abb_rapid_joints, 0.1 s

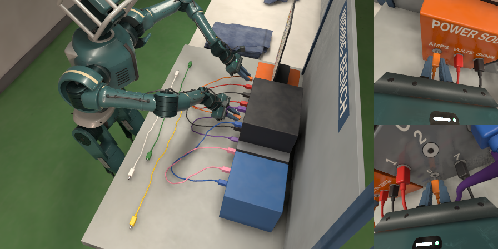R joints 94 -4 -125 78 34 -50 -48, 591 100 59, 78 22 -59, 0 -94 -35, 17. L joints 99 63 -122 103 31 -36 -103, 592 345 94, 78 0 -62, -1 -100 -1, 17. Torso joints 420. Base. Camera 643 -926 1166, -17 62 -76, 95 30 3
T_ROB_R: MoveAbsJ [93.7,-4.3,-124.9,78.5,34.0,-50.1,-48.4], vmax, fine, tool0;
T_ROB_R: g_MoveTo 16.7;
T_ROB_L: MoveAbsJ [98.7,63.4,-122.0,102.7,31.2,-35.6,-102.5], vmax, fine, tool0;
T_ROB_L: g_MoveTo 16.7;
Set_torso [420.2];
Set_base [0.0,0.0,0.0];

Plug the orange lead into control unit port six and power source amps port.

T_ROB_R: MoveAbsJ [93.2,-4.7,-125.0,76.1,34.8,-48.5,-49.7], vmax, fine, tool0;
T_ROB_R: g_MoveTo 0.0;
T_ROB_L: MoveAbsJ [98.2,60.1,-122.0,97.9,33.5,-33.5,-103.5], vmax, fine, tool0;
T_ROB_L: g_MoveTo 1.1;
Set_base [-0.2,0.0,0.0];
